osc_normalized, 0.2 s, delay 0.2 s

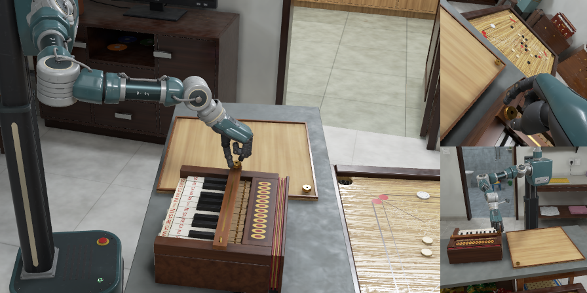R 537 -498 154, 0 -1 -100, 100 -4 0, 5, tips 0 34 124, 30 62 125, 6 45 70, -10 42 62, -21 41 56. Base. Camera 311 -1855 960, 12 86 -49, 99 -12 2

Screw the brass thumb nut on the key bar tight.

[-0.002, 0.000, 0.001, 0.000, 0.000, 0.000, 1.00, 0.019, -0.015, 0.007, 0.000, 0.000, 0.000, 0.000, 0.000, 0.000, 0.000, 0.000, 0.000, 0.000, 0.000, 0.000, 0.000, 0.000, 0.000]
